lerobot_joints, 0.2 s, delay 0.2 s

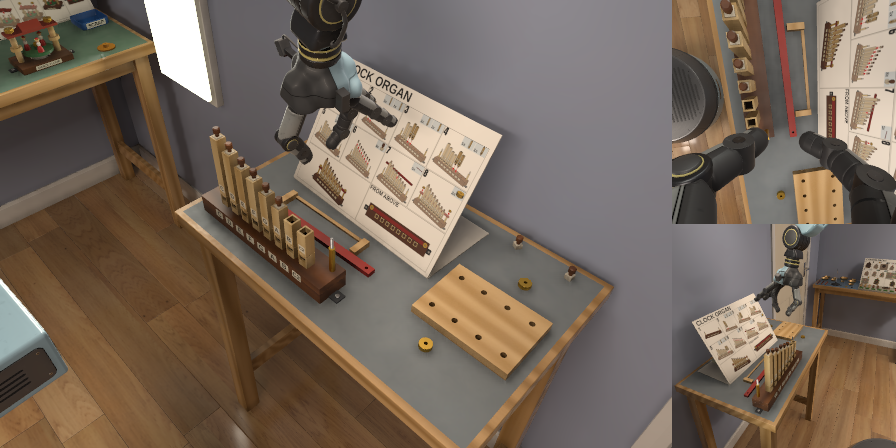R joints 31 22 21 114 4 40 -2, 654 -88 283, 12 16 -98, 97 -22 9, 30, tips 0 -28 176, 30 125 157, 0 25 178, -30 125 157. Torso joints 594. Camera 124 -609 796, 54 49 -68, 67 -74 0
{"j1.pos": 30.6, "j2.pos": 21.7, "j3.pos": 20.8, "j4.pos": 114.0, "j5.pos": 4.2, "j6.pos": 40.5, "j7.pos": -2.4, "grip.pos": 20, "thumb_x.pos": 0.0, "thumb_y.pos": -27.9, "thumb_z.pos": 176.2, "index_x.pos": 30.3, "index_y.pos": 124.8, "index_z.pos": 156.7, "middle_x.pos": 0.0, "middle_y.pos": 25.4, "middle_z.pos": 178.2, "ring_x.pos": -30.3, "ring_y.pos": 124.7, "ring_z.pos": 157.1, "t1.pos": 594.1}

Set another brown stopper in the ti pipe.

{"j1.pos": 33.0, "j2.pos": 26.4, "j3.pos": 22.0, "j4.pos": 98.8, "j5.pos": -4.5, "j6.pos": 54.2, "j7.pos": -21.2, "grip.pos": 20, "thumb_x.pos": 0.0, "thumb_y.pos": -28.0, "thumb_z.pos": 176.1, "index_x.pos": 30.3, "index_y.pos": 125.9, "index_z.pos": 156.4, "middle_x.pos": 0.0, "middle_y.pos": 26.2, "middle_z.pos": 178.2, "ring_x.pos": -30.3, "ring_y.pos": 124.2, "ring_z.pos": 157.4, "t1.pos": 594.0}
